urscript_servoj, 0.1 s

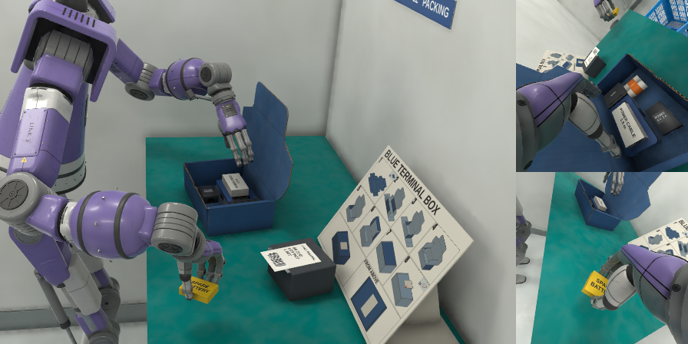R joints -10 46 39 92 87 -90 -78, 267 -475 924, 2 0 -100, 56 83 1, 40, tips 15 19 124, 21 74 125, 4 74 125, -12 74 122. L joints 45 32 -42 112 57 -72 -35, 424 35 967, 23 1 -97, -13 99 -2, 96, tips 15 14 122, 21 -107 124, 4 -107 125, -12 -108 121. Torso joints 518. Base. Camera 159 -1407 1646, 20 87 -45, 98 -19 6
servoj([-0.1796, 0.8064, 0.6806, 1.6056, 1.5205, -1.5709, -1.3646]) # right
rq_move(150) # right
set_thumb([0.015, 0.019, 0.124]) # right
set_index([0.021, 0.074, 0.125]) # right
set_middle([0.004, 0.074, 0.125]) # right
set_ring([-0.012, 0.074, 0.122]) # right
servoj([0.7860, 0.5535, -0.7345, 1.9571, 1.0024, -1.2596, -0.6128]) # left
rq_move(0) # left
set_thumb([0.015, 0.014, 0.122]) # left
set_index([0.021, -0.107, 0.124]) # left
set_middle([0.004, -0.107, 0.125]) # left
set_ring([-0.012, -0.108, 0.121]) # left
set_torso([0.518])
set_base([0.000, 0.000, 0.0000])

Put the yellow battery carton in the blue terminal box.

servoj([-0.1834, 0.8092, 0.6268, 1.5617, 1.4920, -1.5657, -1.3700]) # right
rq_move(189) # right
set_thumb([0.016, 0.033, 0.122]) # right
set_index([0.021, 0.066, 0.124]) # right
set_middle([0.005, 0.070, 0.124]) # right
set_ring([-0.013, 0.072, 0.122]) # right
servoj([0.7504, 0.5499, -0.7664, 1.8871, 1.0265, -1.2184, -0.6427]) # left
set_thumb([0.015, 0.013, 0.122]) # left
set_ring([-0.012, -0.109, 0.121]) # left
set_torso([0.531])
